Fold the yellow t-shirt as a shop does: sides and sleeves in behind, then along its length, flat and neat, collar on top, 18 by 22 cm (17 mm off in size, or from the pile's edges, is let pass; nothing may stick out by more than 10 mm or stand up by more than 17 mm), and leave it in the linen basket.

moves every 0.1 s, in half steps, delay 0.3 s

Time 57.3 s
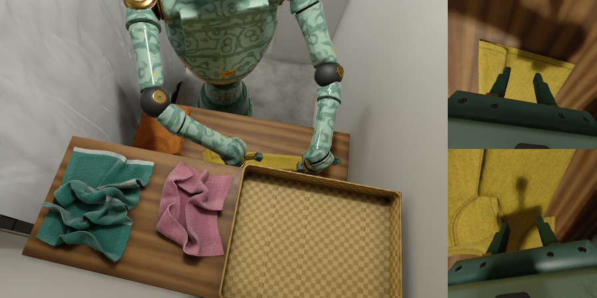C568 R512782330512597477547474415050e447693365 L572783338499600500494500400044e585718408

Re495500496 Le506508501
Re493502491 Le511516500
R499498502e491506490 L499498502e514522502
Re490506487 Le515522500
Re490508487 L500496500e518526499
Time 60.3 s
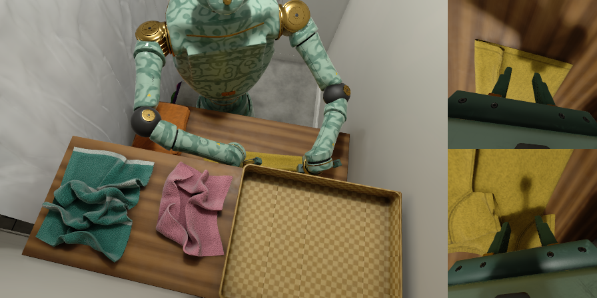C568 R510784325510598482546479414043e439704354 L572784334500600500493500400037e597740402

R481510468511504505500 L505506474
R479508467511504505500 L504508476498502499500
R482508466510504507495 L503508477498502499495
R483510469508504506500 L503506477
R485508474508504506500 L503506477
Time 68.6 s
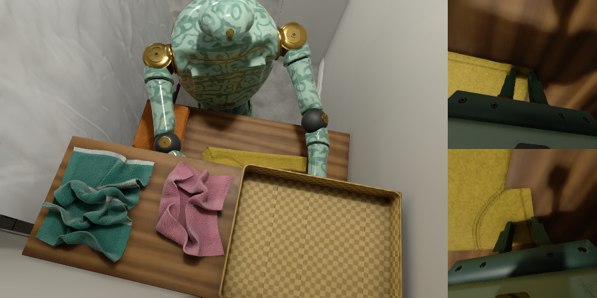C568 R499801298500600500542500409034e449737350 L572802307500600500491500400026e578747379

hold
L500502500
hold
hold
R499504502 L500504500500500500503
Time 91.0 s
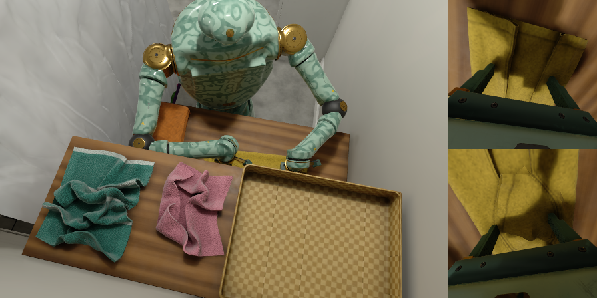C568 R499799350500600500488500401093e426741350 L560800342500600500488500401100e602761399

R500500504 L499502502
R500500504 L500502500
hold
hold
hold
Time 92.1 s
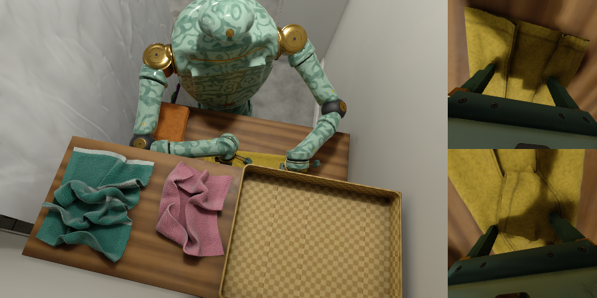C568 R499800351499600499488499401100e427741350 L560801342500600500488500401100e601762399

R499502502 L500502500
R499504502 L500504500
hold
R500502500
hold
hold
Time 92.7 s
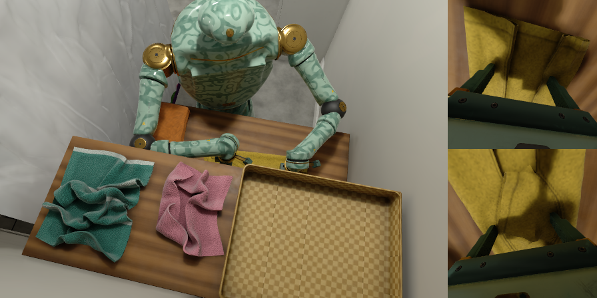C568 R499800351499600499488499401100e427741350 L560801342500600500488500401100e601762399

R498502499500496500500 L498502504500496500500
R495502496500494500500 L499502508500494500500
R493502491500490500500 L496504514500490500500
R490502487498486499500 L494504519500486500500
R489502484500482500500 L491502525500482500500
R487502484499480502500 L492502529500480500500
R488502482499478502500 L489504530500478500500
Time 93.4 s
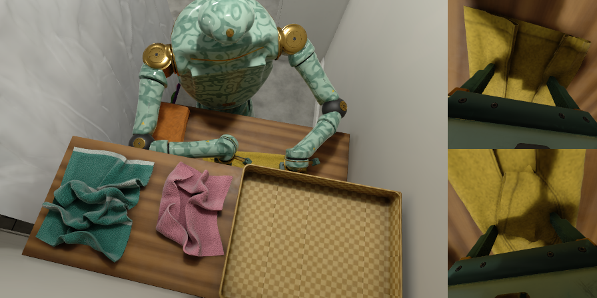C568 R498800350500600498495498400100e425740350 L559801344500600500495500400100e603761400

R488502482500478500500 L489504530502478501500
R489502480500478500500 L487502529501478503500
R492502479497478501500 L485502529499478502500
R493502482499478502500 L485504529500478500500
R493502482500478500500 L485504529500478500500
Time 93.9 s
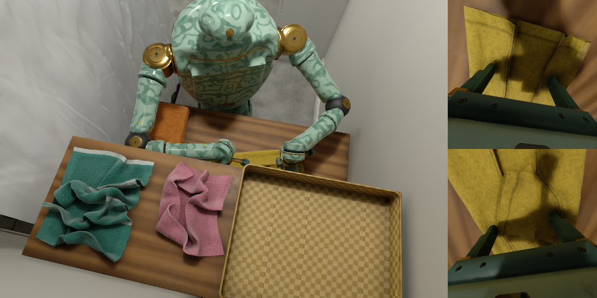C568 R495800345500600499513499401100e423738350 L557801351500600500513500401100e606760403

R493502482500478500500 L483502530500478500500
R493502482500478500500 L483502530500478500500e502504505
R495502481500478500500 L481504529500478500500
R495502481498478499500 L482504527500478500500
R497502481497478501500 L480502526500478500500
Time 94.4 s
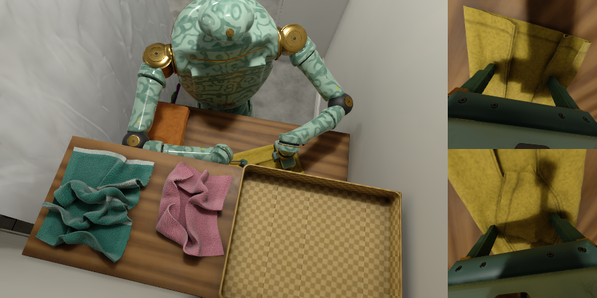C568 R494800341500600499532499405100e422736350 L553801358500600500532499405100e608759404

R496502483499478502500 L480502526500478500500
R498502484500480500500 L480504526500480500500
R499502487500482500500 L482504522500482500500
R500502489500486500500 L486502518500486500500
R501502492500488500500 L490504513500488500500
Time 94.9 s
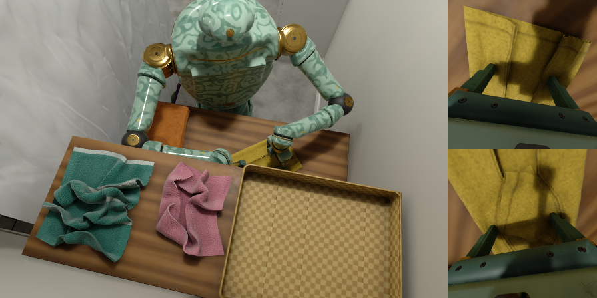C568 R493800337501600499549499413100e422734349 L548801365501600500549499413100e608758403

L494504508
R499502497
hold
hold
hold
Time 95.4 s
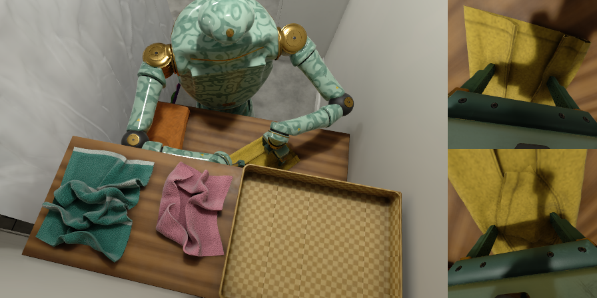C568 R493800335501600499556499417100e423733349 L546801367500600500556500417100e608758403

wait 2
R499502497498496499500 L496502505500496500500
R501502494498492499500 L492502509500492500500
R501502492499488502500 L485504513500488500500
R502502490499484502500 L481504518500484500500
R503502488500480500500 L478502521500482500500
R504502486500478500500 L474502524500480500500
R504502486500478500500 L473504523500478500500
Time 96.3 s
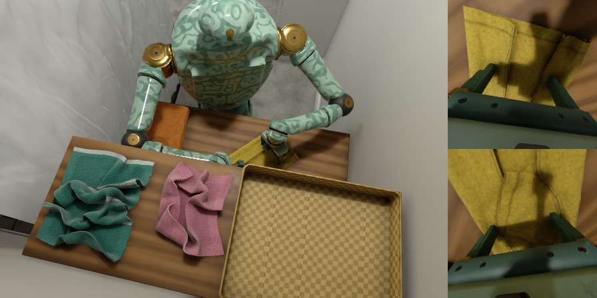C568 R493800334501600499561499421100e423732349 L544801369500600500561500421100e607758402

R506502487500478500500 L473504523500478500500
R506502487500478500500 L473502523500478500500
R506502487500478500500 L471502522500478500500e483506488
R507502490500478500500 L470504520500478500500
R508502491500478500500 L470504520500478500500
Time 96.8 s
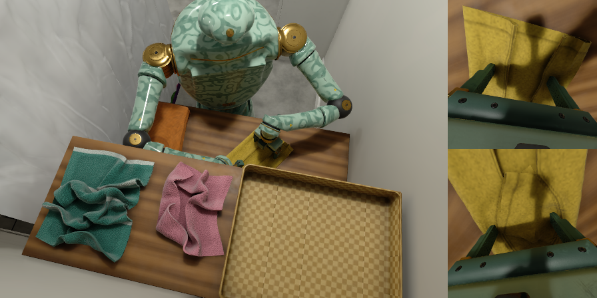C568 R495800331501600499574499433100e425731349 L537801375500600500574500433100e604756399

R508502491500478500500 L470502520500478500500
R508502491500478500500 L470504520500478500500
R509502493500478500500 L468504519499478502500
R511502496500478500500e512506498 L469502517500478500500
R511502496500476500500 L467504516500478500500
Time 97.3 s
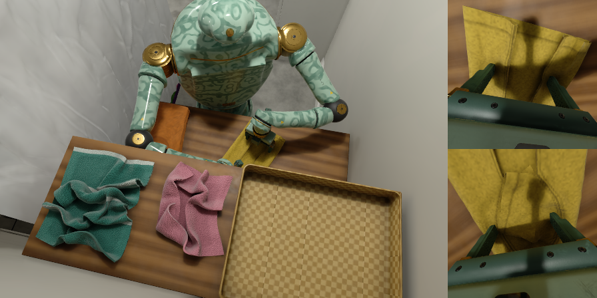C568 R496800328501600499586499448100e428730348 L530801380500600500586500449100e599756394

R511504496500476500500 L465504515500478500500
R511502496500478500500 L468502514500478500500
R512502497500478500500 L468504514500478500500
R512502498500480500500 L468504512500480500500
R509502500500482500500 L472502510500482500500
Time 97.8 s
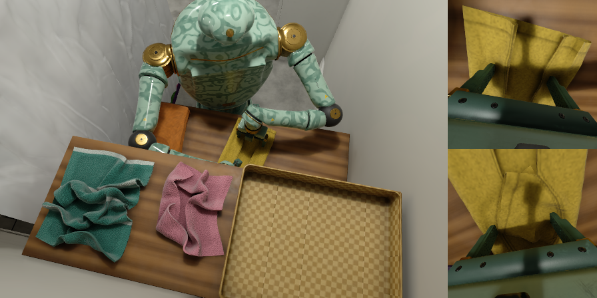C568 R499800327502600500594498466100e431730348 L522801384500600500594500466100e593755389

R509502500500484500500 L474504509500484500500e478506490
R509502500500486500500 L479504508502486501500
R506502501500490500500 L485504504502490501500
R504502502500492500500 L490504502500494500500
R502502501 L495502502
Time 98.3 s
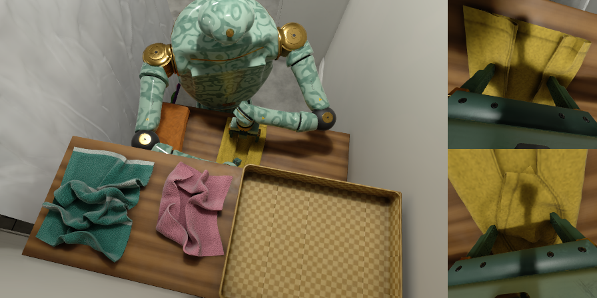C568 R501800326502600500598498481100e433729348 L515801386500600500598500482100e586755385

L497502501500498500500
R500494500 L499494502
R500486500 L499486502
R500478500 L499480502
R502478501 L500478500
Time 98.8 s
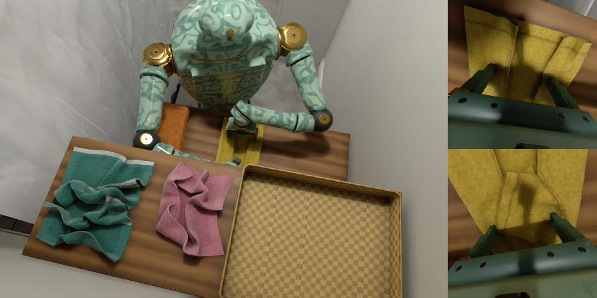C568 R502800326502600500599498486100e433729348 L513801387500600500599500486100e585754384

R501486503 L499486502
hold
R500498500
hold
R498498504500500500494 L500498500500500500496
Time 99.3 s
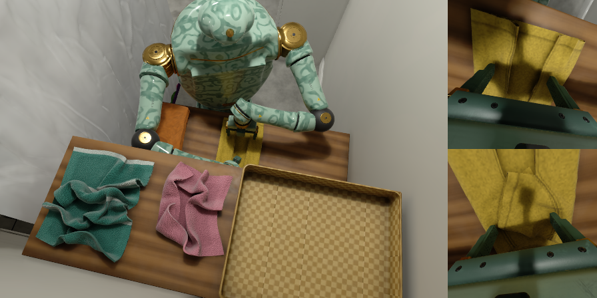C568 R502796326502600500599498486100e433727347 L513797387500600500599500486100e585750382

R488496519 L503496497500504500500
R476490535500500500492 L508494497500510500492
R467486551 L511494496500514500500
R461484559500500500489 L512494497500516500493
R455484568 L513492495500518500500e514506508
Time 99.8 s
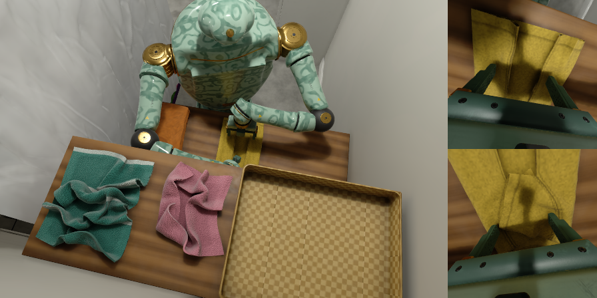C568 R501795328502600500599498486086e430726348 L514797386500600500599500484090e586750383

R453482573500500500490 L513490495500520500493
R451480577 L516490494500520500500
R449480578502500501490 L516490494500522500493
R449480578 L516490494498522499500
R449480576502500501491 L516490494498520499495
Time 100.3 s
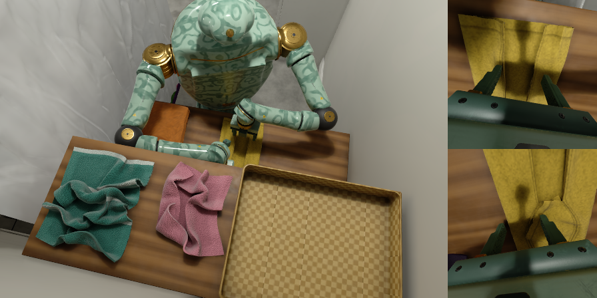C568 R490791345502600499599498486065e416723350 L517795385500600500595500468076e589750385

R454482571 L516492494500518500500
R459484565502500501494 L513492495500518500496
R465486557 L511494494501516498500
R471488546 L509494495501512498500
R482492527 L505496498500506500500e503506503
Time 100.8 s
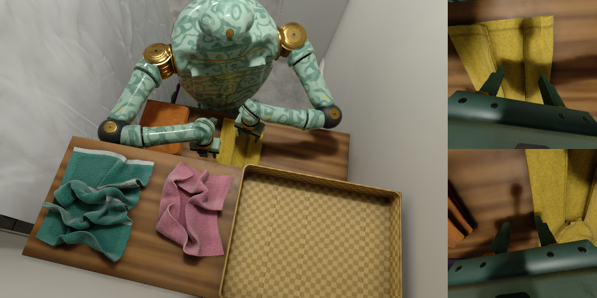C568 R477787364502600499599498486040e404721354 L521793383500600500588500452060e593750386

hold
hold
hold
hold
hold
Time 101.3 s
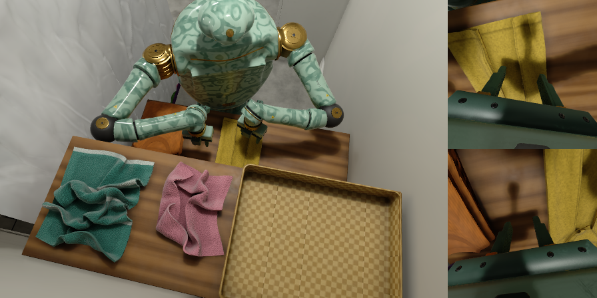C568 R472785371502600499599498486040e401720356 L523792382500600500584500445060e594750387

R501494503 L499494502e504472495
R501482503e497486507 L499480502e507420490
R499464502498500499500e496468514 L499462502498500499500e508376492
R498450504e495450517 L499450502e503362499
R499442502e496440518 L499442502e499364506
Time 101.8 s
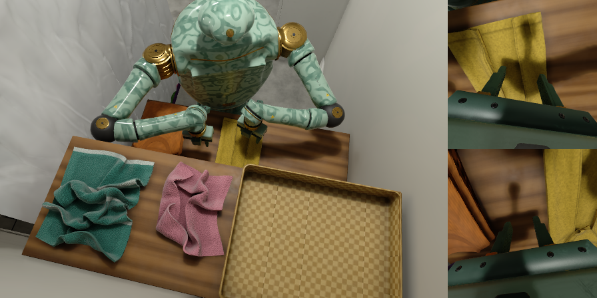C568 R472783371501600500599499486040e401719356 L522790382500600500584500445060e594743386

R500446500e497444516 L500444500e498384510
R500454500e498450514 L501452498e496404514
R500458500e498452514 L500458500e494412513
R500462500e499454513 L500462500e492416514
R499476502e500466511 L499474502e491430511
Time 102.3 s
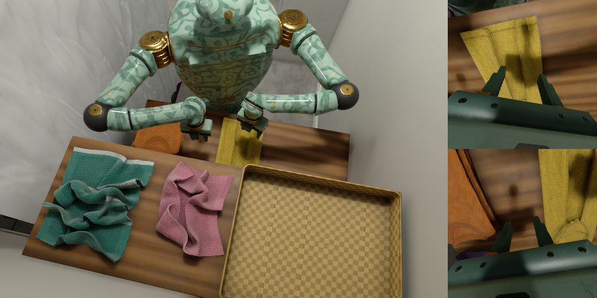C568 R472770371502600499599498486040e400705361 L522777382501600499584499446060e594711387

R500492500502500501500e500484504 L500490500e491456505
Le496482500
hold
hold
hold
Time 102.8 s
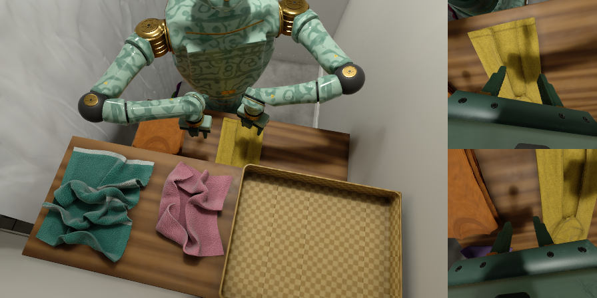C568 R472765371501600500599499486040e400698363 L523772382501600500584499446060e592697389

B500502497
B500509487
B501520470
L503500503 B503532453
B504541440
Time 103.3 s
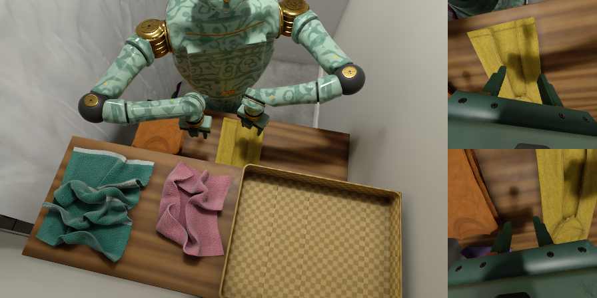C568 R472765372502600500599498485040e400698364 L522772382501600500583499445060e592696388

B505546433
B505546432
B505543435
B504537445
B502528459
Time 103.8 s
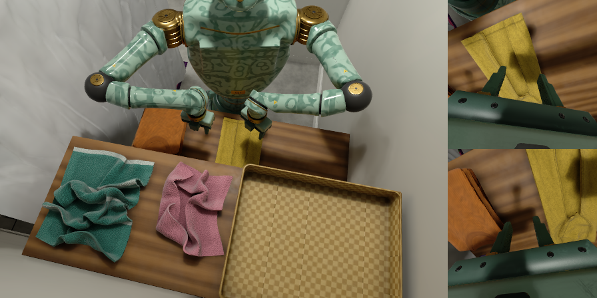C568 R474765379501600500593499465040e402698387 L526772378500600499570499429060e594697369

B501515477
hold
hold
hold
hold
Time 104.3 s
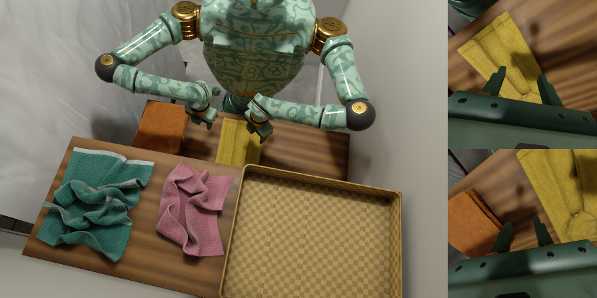C568 R476765383501600499588499453040e405698399 L527772376500600499560499420060e594697358

hold
hold
hold
R505504504501506498500 L502504505500504500500
R510510511501514498500 L504508511499510502497
